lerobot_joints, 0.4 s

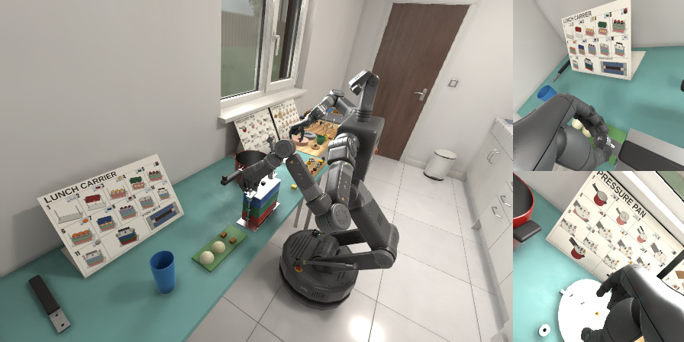R joints 109 44 -98 139 -118 86 -84, 377 -117 194, 0 0 -100, 100 1 0, 32, tips 15 14 124, 15 79 126, 6 43 74, -10 41 66, -22 39 59. L joints -28 56 69 128 56 -102 50, 280 548 219, 13 -10 -99, -63 -78 0, 16, tips 15 -30 124, 24 -60 126, 6 -63 125, -10 -43 56, -22 -42 51. Torso joints 260. Base. Camera -123 1211 764, 43 -74 -51, -84 -54 9
{"right_j1.pos": 109.3, "right_j2.pos": 43.8, "right_j3.pos": -98.4, "right_j4.pos": 138.6, "right_j5.pos": -117.9, "right_j6.pos": 86.4, "right_j7.pos": -83.5, "right_grip.pos": 33, "right_thumb_x.pos": 15.1, "right_thumb_y.pos": 14.3, "right_thumb_z.pos": 124.4, "right_index_x.pos": 15.3, "right_index_y.pos": 78.7, "right_index_z.pos": 125.6, "right_middle_x.pos": 6.5, "right_middle_y.pos": 43.3, "right_middle_z.pos": 74.0, "right_ring_x.pos": -9.6, "right_ring_y.pos": 40.8, "right_ring_z.pos": 65.6, "right_little_x.pos": -21.7, "right_little_y.pos": 39.2, "right_little_z.pos": 59.3, "left_j1.pos": -27.9, "left_j2.pos": 56.4, "left_j3.pos": 68.6, "left_j4.pos": 127.8, "left_j5.pos": 56.2, "left_j6.pos": -101.5, "left_j7.pos": 49.5, "left_grip.pos": 17, "left_thumb_x.pos": 15.3, "left_thumb_y.pos": -30.0, "left_thumb_z.pos": 124.3, "left_index_x.pos": 23.6, "left_index_y.pos": -60.3, "left_index_z.pos": 126.0, "left_middle_x.pos": 5.6, "left_middle_y.pos": -62.7, "left_middle_z.pos": 124.7, "left_ring_x.pos": -9.9, "left_ring_y.pos": -42.9, "left_ring_z.pos": 55.7, "left_little_x.pos": -21.9, "left_little_y.pos": -42.0, "left_little_z.pos": 50.6, "t1.pos": 259.8, "forward.pos": 0.0, "left.pos": 0.0, "turn_left.pos": 0.0}

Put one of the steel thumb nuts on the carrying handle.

{"right_j1.pos": 109.3, "right_j2.pos": 43.9, "right_j3.pos": -98.4, "right_j4.pos": 138.6, "right_j5.pos": -118.0, "right_j6.pos": 86.4, "right_j7.pos": -83.5, "right_grip.pos": 33, "right_thumb_x.pos": 15.2, "right_thumb_y.pos": 13.6, "right_thumb_z.pos": 124.4, "right_index_x.pos": 15.3, "right_index_y.pos": 78.9, "right_index_z.pos": 125.6, "right_middle_x.pos": 6.5, "right_middle_y.pos": 43.5, "right_middle_z.pos": 73.6, "right_ring_x.pos": -9.6, "right_ring_y.pos": 40.8, "right_ring_z.pos": 65.8, "right_little_x.pos": -21.6, "right_little_y.pos": 39.2, "right_little_z.pos": 59.4, "left_j1.pos": -27.8, "left_j2.pos": 56.4, "left_j3.pos": 68.1, "left_j4.pos": 128.1, "left_j5.pos": 56.4, "left_j6.pos": -101.3, "left_j7.pos": 49.9, "left_grip.pos": 2, "left_thumb_x.pos": 16.3, "left_thumb_y.pos": -42.0, "left_thumb_z.pos": 120.3, "left_index_x.pos": 22.6, "left_index_y.pos": -51.3, "left_index_z.pos": 123.0, "left_middle_x.pos": 5.6, "left_middle_y.pos": -58.7, "left_middle_z.pos": 122.7, "left_ring_x.pos": -10.0, "left_ring_y.pos": -43.1, "left_ring_z.pos": 55.6, "left_little_x.pos": -21.5, "left_little_y.pos": -42.0, "left_little_z.pos": 50.6, "t1.pos": 260.2, "forward.pos": 0.1, "left.pos": 0.2, "turn_left.pos": 0.0}
